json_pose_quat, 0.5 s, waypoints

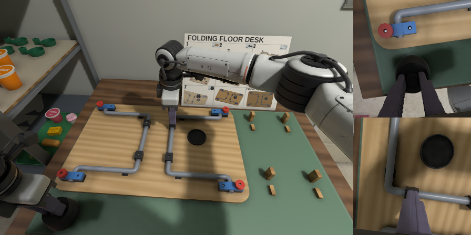R 558 -55 67, 0 0 -100, -98 20 0, 0. L 305 284 69, 0 0 -100, -20 -98 0, 27. Base. Camera 148 -11 540, 66 -10 -74, -14 -99 0
{"right": {"position": [0.558, -0.055, 0.067], "rotation": [0.001, 0.631, -0.776, 0.002], "gripper": 0.000}, "left": {"position": [0.305, 0.284, 0.069], "rotation": [0.001, -0.995, 0.103, 0.000], "gripper": 0.027}, "base": [0.000, 0.000, 0.000]}

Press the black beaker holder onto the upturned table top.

{"right": {"position": [0.556, -0.063, 0.075], "rotation": [0.000, 0.631, -0.776, 0.001], "gripper": 0.040}, "left": {"position": [0.306, 0.282, 0.087], "gripper": 0.010}}
